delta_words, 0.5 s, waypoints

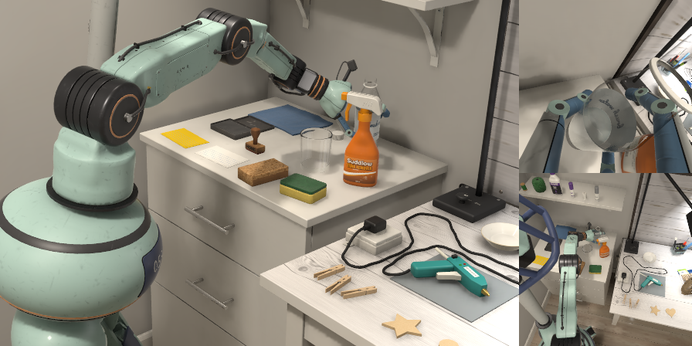R 305 749 2014, 89 46 -5, -11 11 -99, 66, tips 0 -29 152, 34 22 150, -43 32 150. Camera 870, 1 41 91, 100 -2 0

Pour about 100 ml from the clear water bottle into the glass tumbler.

R left 30 up 33 away 29 tipaway 16 cw 8 tipleft 1 close 16t500524492i495490500m505487500
